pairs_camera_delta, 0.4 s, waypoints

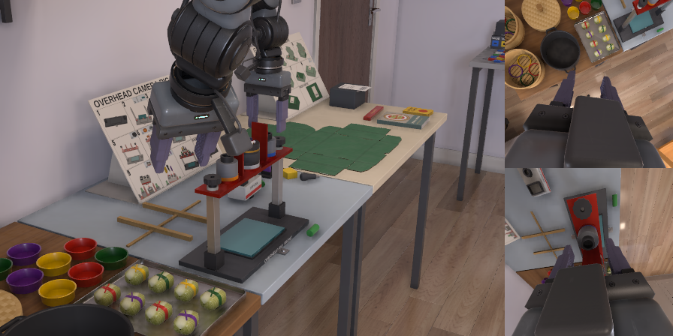R 33 -101 1486, -1 94 35, 87 18 -46, 62. L -94 -15 845, -25 59 77, 90 -15 40, 50. Base. Camera 1480, 0 -93 -35

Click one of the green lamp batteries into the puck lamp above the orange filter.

R: position x=+62 y=-26 z=-15 rotation rx=-10.8 ry=-2.6 rz=+5.5 grip=-33 | L: position x=+0 y=+0 z=+0 | base forward=+0 left=+0 turn_left=+0.0
